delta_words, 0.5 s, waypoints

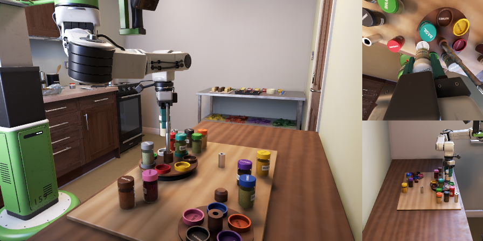R -61 226 869, 1 100 0, 17 0 -99, 41. Base. Camera 386, 0 24 97, 100 1 0

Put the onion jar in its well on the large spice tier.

R left 5 down 41 tipaway 0 close 10 B500500500
